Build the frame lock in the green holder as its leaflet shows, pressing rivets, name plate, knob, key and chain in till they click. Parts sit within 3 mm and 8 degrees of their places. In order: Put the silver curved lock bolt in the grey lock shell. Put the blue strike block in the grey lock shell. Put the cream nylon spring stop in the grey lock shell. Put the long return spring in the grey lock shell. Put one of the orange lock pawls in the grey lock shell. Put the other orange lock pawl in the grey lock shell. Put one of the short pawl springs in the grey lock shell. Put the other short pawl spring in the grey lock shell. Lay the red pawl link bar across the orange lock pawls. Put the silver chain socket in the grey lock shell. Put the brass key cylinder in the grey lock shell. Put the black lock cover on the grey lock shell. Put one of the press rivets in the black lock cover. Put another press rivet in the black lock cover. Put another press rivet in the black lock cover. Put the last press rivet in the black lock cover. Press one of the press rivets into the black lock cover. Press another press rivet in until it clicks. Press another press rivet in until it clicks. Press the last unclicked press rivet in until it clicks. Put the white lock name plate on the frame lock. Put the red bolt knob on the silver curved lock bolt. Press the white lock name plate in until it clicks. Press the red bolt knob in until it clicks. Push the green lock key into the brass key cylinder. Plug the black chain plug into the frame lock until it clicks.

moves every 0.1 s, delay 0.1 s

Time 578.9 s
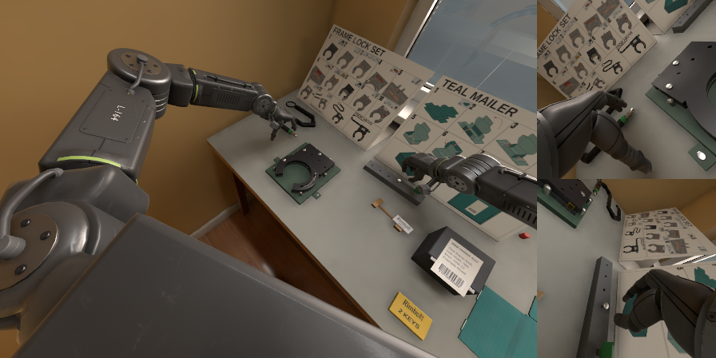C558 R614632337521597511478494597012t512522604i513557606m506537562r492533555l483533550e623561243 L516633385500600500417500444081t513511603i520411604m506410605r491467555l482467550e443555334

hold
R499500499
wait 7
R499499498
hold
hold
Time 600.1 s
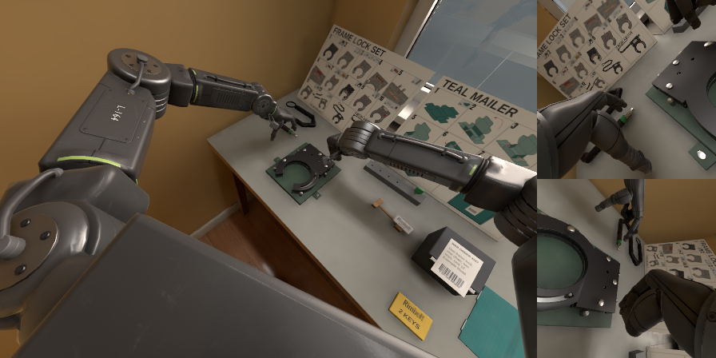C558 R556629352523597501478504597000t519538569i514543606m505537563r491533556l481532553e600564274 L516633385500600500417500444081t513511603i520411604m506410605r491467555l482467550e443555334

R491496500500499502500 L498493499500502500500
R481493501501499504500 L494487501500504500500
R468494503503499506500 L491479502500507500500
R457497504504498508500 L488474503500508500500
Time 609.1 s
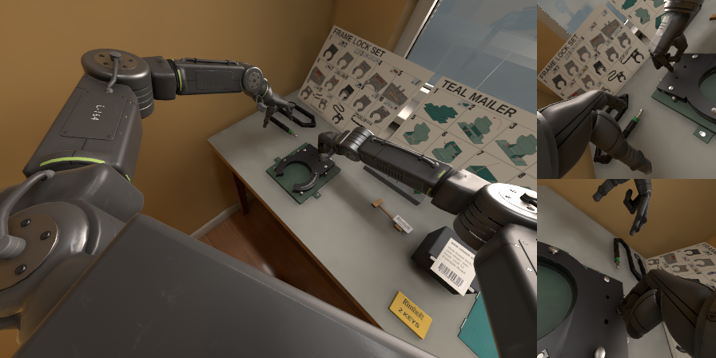C558 R545636364496599513473486595000t518537568i515538604m505537562r491533556l481532550e590573274 L507620386500600500410500456081t513511603i520411604m506410605r491467555l482467550e433552330

Ri499504501
R502508497
R502502497
R502492494
R503482490e512488496
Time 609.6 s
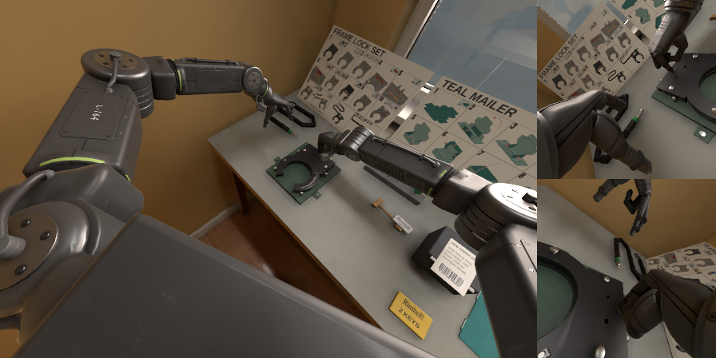C558 R546636363496599512473487595000t518537568i514541604m505537562r491533556l481532550e590573274 L507620386500600500410500456081t513511603i520411604m506410605r491467555l482467550e433552330

R505479479e521486489
R507484467i500498500
R508494463i501497499
R507502467
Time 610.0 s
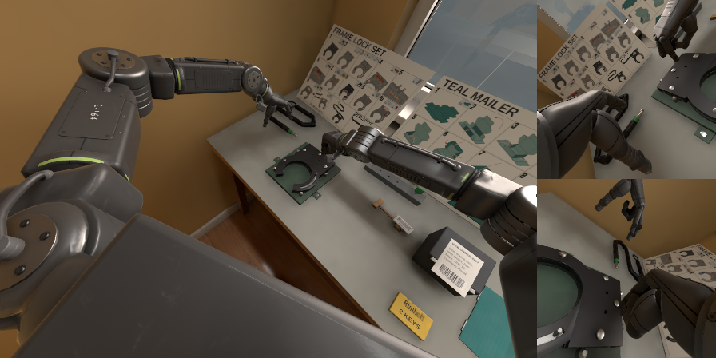C558 R551632358497599513473487595000t518537568i514542605m505537562r491533556l481532550e600570272 L510620387500600500410500456081t513511603i520411604m506410605r491467555l482467550e436553332

R505508478i500499500
R503510488i500499500
R501509495i499500500
R500507497
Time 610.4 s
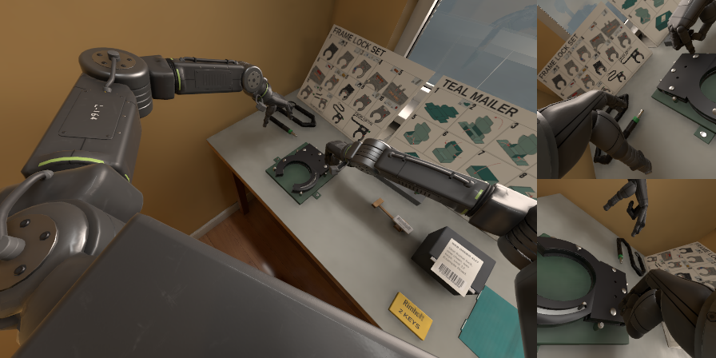C558 R552634352497599512473487595000t518537568i515540604m505537562r491533556l481532550e605572267 L510621388500600500410500456081t513511603i520411604m506410605r491467555l482467550e436553332

Ri500501500
R500502498
R499501498
Ri500501501
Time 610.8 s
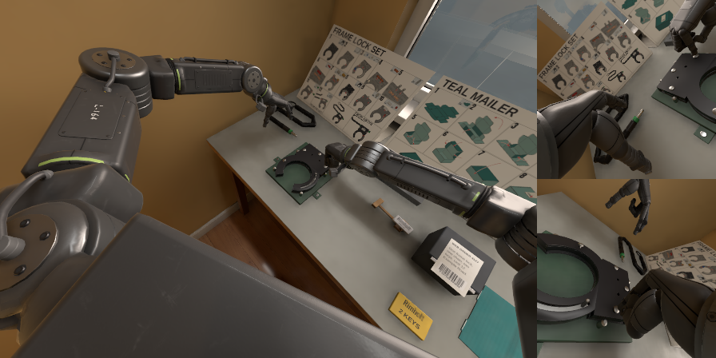C558 R552636351497599512473488596000t518537568i515538604m505537562r491533556l481532550e605573267 L510621388500600500410500456081t513511603i520411604m506410605r491467555l482467550e436553332

R499502498i500501500
R500505498
R500508498i499502501
R500510498i500501500
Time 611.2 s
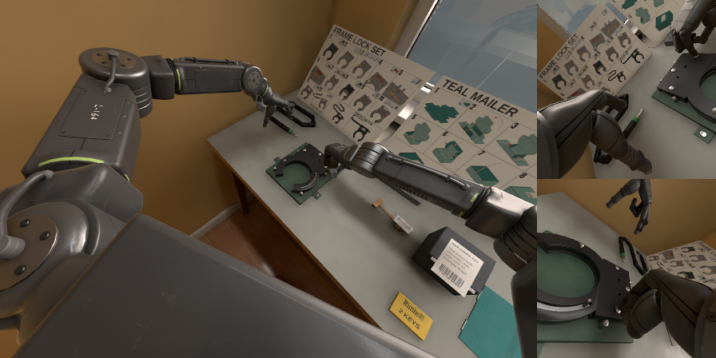C558 R552636351497599512473487595000t518537568i515539604m505537562r491533556l481532550e605574267 L510621388500600500410500456081t513511603i520411604m506410605r491467555l482467550e436553332

R501513498
R501515498i500499500
R501515498i500501501
hold
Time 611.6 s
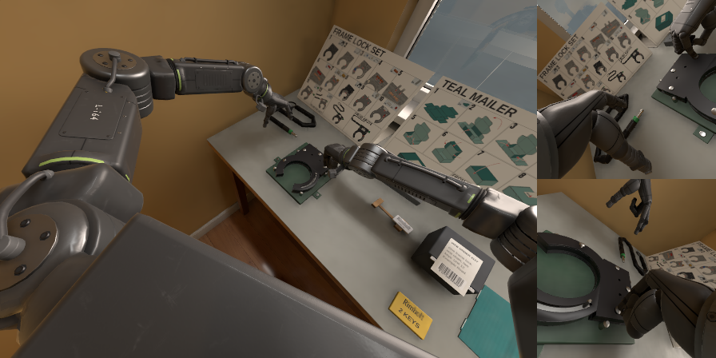C558 R548636349496599513473486595000t518537568i515538604m505537562r491533556l481532550e601574265 L507619385500600500410500456081t513511603i520411604m506410605r491467555l482467550e433552330

R502515497
Ri499504501
hold
hold
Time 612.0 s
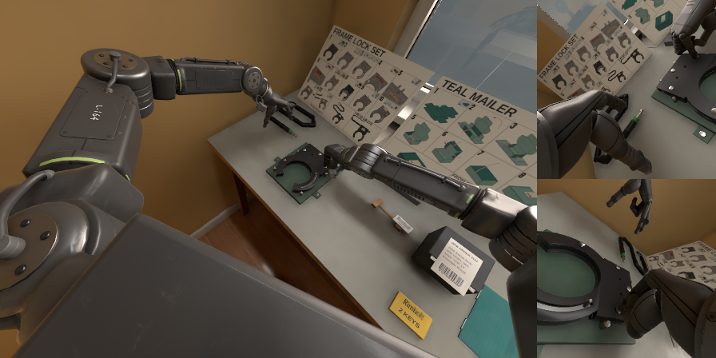C558 R548636350496599513473486595000t518537568i515538604m505537562r491533556l481532550e601574265 L507620385500600500410500456081t513511603i520411604m506410605r491467555l482467550e433552330

R502508497
R502502497i499503501
R502492497
R501482497i499503501
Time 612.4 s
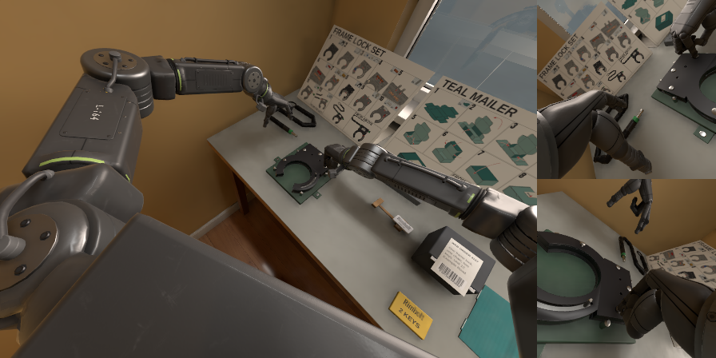C558 R548636349496599512473487595000t518537568i515539604m505537562r491533556l481532550e601574265 L507620385500600500410500456081t513511603i520411604m506410605r491467555l482467550e433552330

R501477498i499505501e505484501
R500477498i500502501
R500484498i500501500
Ri500499500
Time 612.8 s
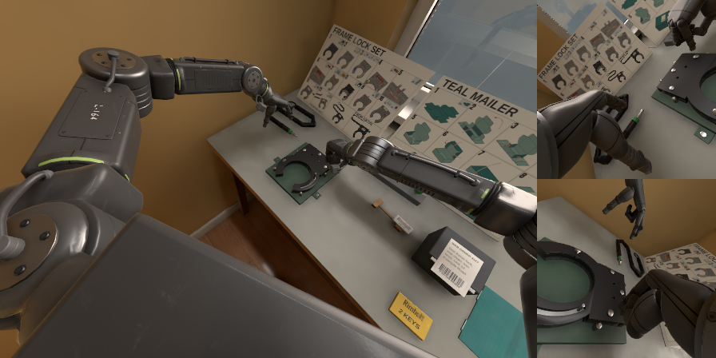C558 R552631351497599512473487596000t518537568i514541605m505537562r491533556l481532550e606571267 L510621387500600500410500456081t513511603i520411604m506410605r491467555l482467550e436553332

hold
hold
hold
hold
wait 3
